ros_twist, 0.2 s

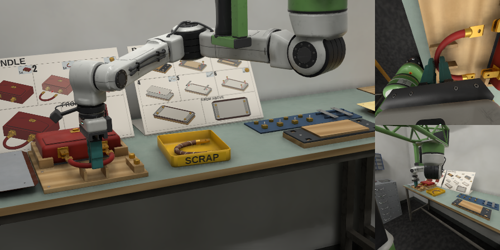R 607 485 43, 0 0 -100, 99 -17 0, 14. Base. Camera -758 1048 563, 82 -50 -28, -53 -85 -4

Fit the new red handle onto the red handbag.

twist: {linear: {x: 0.028, y: -0.001, z: -0.001}, angular: {x: 0.00, y: 0.00, z: 0.00}}
gripper: {position: 0.012}
cmd_vel: {linear: {x: 0.000, y: 0.000}, angular: {z: 0.00}}
